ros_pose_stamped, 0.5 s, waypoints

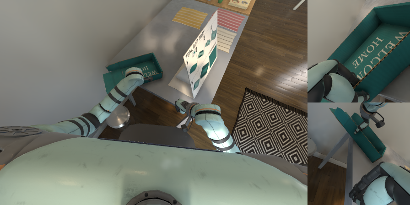R 274 -101 886, -1 -1 -100, 84 54 -1, 0, tips 10 37 100, 17 35 102, 5 41 105. L 456 157 841, 0 0 -100, -88 -47 0, 0, tips 13 -31 104, 17 -41 105, 3 -42 106. Base. Head 6 63. Camera 90 6 1400, 38 5 -92, 10 -100 -1
right_pose: {position: {x: 0.2736, y: -0.1007, z: 0.8863}, orientation: {x: -0.481, y: -0.877, z: 0.005, w: 0.002}}
right_gripper: {position: 0.0000}
right_thumb: {thumb_x: 0.0096, thumb_y: 0.0365, thumb_z: 0.1000}
right_index: {index_x: 0.0166, index_y: 0.0346, index_z: 0.1018}
right_middle: {middle_x: 0.0054, middle_y: 0.0406, middle_z: 0.1046}
left_pose: {position: {x: 0.4558, y: 0.1567, z: 0.8407}, orientation: {x: 0.857, y: -0.515, z: 0.001, w: 0.002}}
left_gripper: {position: 0.0000}
left_thumb: {thumb_x: 0.0126, thumb_y: -0.0309, thumb_z: 0.1044}
left_index: {index_x: 0.0171, index_y: -0.0411, index_z: 0.1050}
left_middle: {middle_x: 0.0027, middle_y: -0.0418, middle_z: 0.1058}
base: {forward: 0.0000, left: 0.0000, turn_left: 0.000}
head: {pan: 0.099, tilt: 1.100}

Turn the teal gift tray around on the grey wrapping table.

right_pose: {position: {x: 0.2731, y: -0.1004, z: 0.8864}, orientation: {x: -0.481, y: -0.877, z: 0.005, w: 0.002}}
right_thumb: {thumb_x: 0.0110, thumb_y: 0.0312, thumb_z: 0.1016}
right_index: {index_x: 0.0196, index_y: 0.0404, index_z: 0.1051}
right_middle: {middle_x: 0.0031, middle_y: 0.0413, middle_z: 0.1054}
left_pose: {position: {x: 0.4491, y: 0.1264, z: 0.8410}, orientation: {x: 0.910, y: -0.414, z: -0.001, w: 0.001}}
left_thumb: {thumb_x: 0.0149, thumb_y: -0.0487, thumb_z: 0.0975}
left_index: {index_x: 0.0165, index_y: -0.0309, index_z: 0.1006}
left_middle: {middle_x: 0.0039, middle_y: -0.0357, middle_z: 0.1024}
